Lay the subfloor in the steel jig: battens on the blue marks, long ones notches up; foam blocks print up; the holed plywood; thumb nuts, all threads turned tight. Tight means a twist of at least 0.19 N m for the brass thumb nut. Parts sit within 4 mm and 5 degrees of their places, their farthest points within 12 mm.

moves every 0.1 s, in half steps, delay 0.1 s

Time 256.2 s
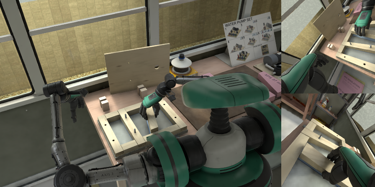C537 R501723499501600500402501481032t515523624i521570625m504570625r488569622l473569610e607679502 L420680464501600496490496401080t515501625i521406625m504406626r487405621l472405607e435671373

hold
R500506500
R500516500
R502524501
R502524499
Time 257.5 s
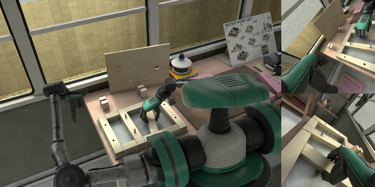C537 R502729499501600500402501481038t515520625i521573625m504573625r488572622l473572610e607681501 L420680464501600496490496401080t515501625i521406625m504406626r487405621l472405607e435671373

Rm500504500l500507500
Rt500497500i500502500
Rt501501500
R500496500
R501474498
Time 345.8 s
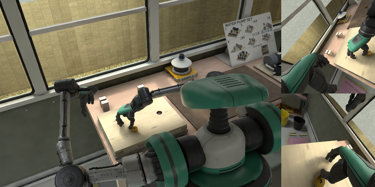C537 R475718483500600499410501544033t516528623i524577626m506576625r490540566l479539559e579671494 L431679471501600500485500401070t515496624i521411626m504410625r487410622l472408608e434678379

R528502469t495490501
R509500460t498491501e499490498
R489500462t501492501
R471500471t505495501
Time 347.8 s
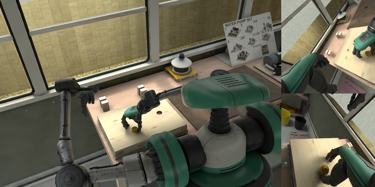C537 R478718477500600500410500544048t513513624i524577626m506576625r490540566l479539559e580670495 L431679471500600500485500401070t515496624i521411626m504410625r487410622l472408608e434678379

R480500487
R469500486t502504500
R462498498t503507500
R465498514t503511500
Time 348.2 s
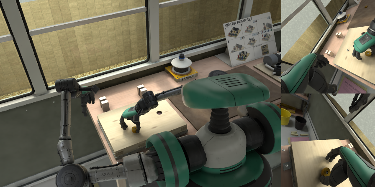C537 R474718475501600500410501544053t517508625i524577626m506576625r490540566l479539559e576670493 L432678471500600500485500401070t515496624i521411626m504410625r487410622l472408608e434678379

R474500533t501513500
R493500542t497514499
R513500544t494512499
R528500533502488501500
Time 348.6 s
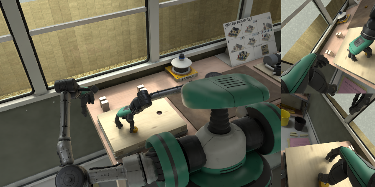C537 R470718479500600500410501544040t524522624i524577626m506576625r490540566l479539559e575671493 L431679470501600500485500401070t515496624i521411626m504410625r487410622l472408608e434678379

R536502510500466500500t490500500e546504522
R534502482500450500500t492495500
R526502461500442500500t495492500
R523500458500442500500t498491501
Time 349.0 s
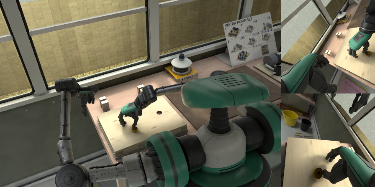C537 R477718479500600500401500517036t509526623i524577626m506576625r490540566l479539559e583673496 L431679471500600500485500401070t515496624i521411626m504410625r487410622l472408608e434677379

R526500474498442501500t503491501
R524500489498454501500t507498501i500494500m500495500
R515500500500476500500t505501501i500488500m500489500
Rt503500501i500487500m500488500
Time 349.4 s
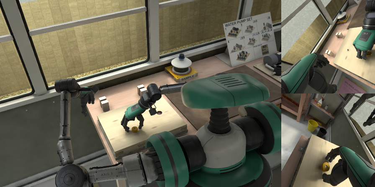C537 R481718475500600500401500486040t512519624i524574626m506574625r490540566l479539559e586677498 L431679471500600500485500401070t515496624i521411626m504410625r487410622l472408608e434677379

R500498500500500500500t502501500i500494500m500495500
Rt502513498i499496498m500498498r500500499l500501499
Rt503529492i498489495m500492495r500500497l501501498
R502500501t504540484i497482493m500485492l501500497
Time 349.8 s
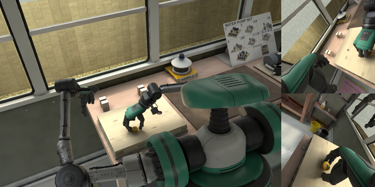C537 R481718475500600500401500485025t515526624i524567625m506565624r490540565l478539559e586677498 L431679471501600500485500401070t515496624i521411626m504410625r487410622l472408608e434677379

Rt504537482i497480492m499484492r500500497l501500497
R500498500500520500500t505538482i497476491m499481492r500500497e502484501
R500500500500556500500r500500497l500500498
R500500500500566500500r500500497l500500498
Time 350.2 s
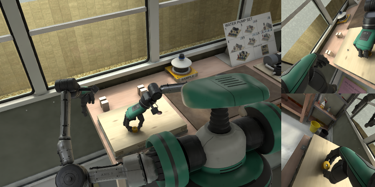C537 R481718475500600500400500501020t514530623i525565625m505564624r490540561l479539555e587674498 L431679471500600500485500401070t515496624i521411626m504410625r487410622l472408608e434678379

R500500500500542500500r500500497l500501498
hold
Rt510537482i496479492m500483492r500501498l500501498
Rt510536483i496480492
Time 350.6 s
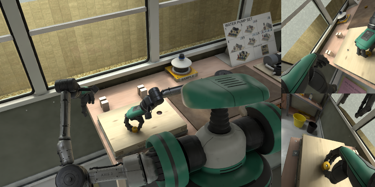C537 R481718475500600500402500520019t511530623i525564625m505563624r490540558l479540553e586672497 L431679471500600500485500401070t515496624i521411626m504410625r487410622l472408608e434678379

R501500502500504500500t510534484i495481493m500484493l500501498
R500500500500528500500t510534485r499501499
R500500500499550498500t510533485m499485493l500501499
R500500500500542500500r499501499
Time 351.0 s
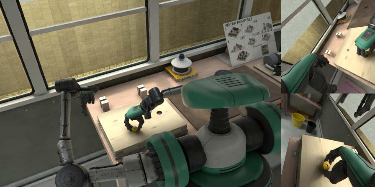C537 R481718475500600500407500536020t513530623i524565625m506563624r490541557l478541551e584671497 L431679471500600500485500401070t515496624i521411626m504410625r487410622l472408608e434678379

hold
Rt511533486r500502499
hold
hold
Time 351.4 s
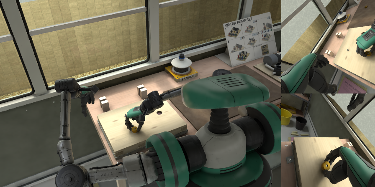C537 R481718475499600500410499543020t512530623i524565625m505563624r490543556l478542551e583670496 L431679471500600500485500401070t515496624i521411626m504410625r487410622l472408608e434678379

R500500500499538498500e476484488
R500502500499568498500
R500500500502558499500
hold
